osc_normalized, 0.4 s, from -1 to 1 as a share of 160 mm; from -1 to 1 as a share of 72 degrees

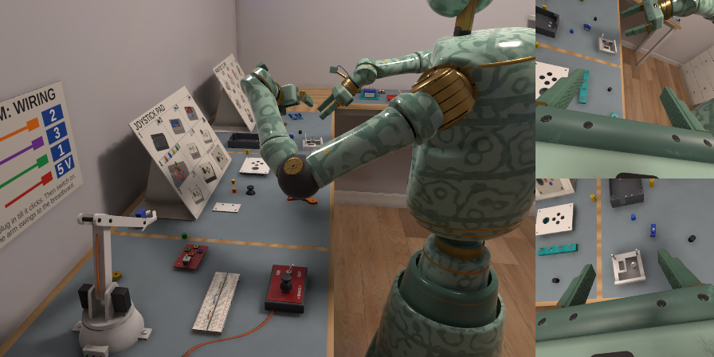R 550 -279 941, 63 33 -71, 47 -88 1, 90. L 504 64 1048, 3 -89 -46, -94 -19 29, 110. Base. Camera -38 1108 1372, 46 -78 -43, -86 -51 -1

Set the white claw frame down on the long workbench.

[-0.009, 0.001, -0.297, -0.001, -0.007, 0.001, -0.64, 0.000, 0.000, 0.000, 0.000, 0.000, 0.000, -1.00, 0.000, 0.000, 0.000]
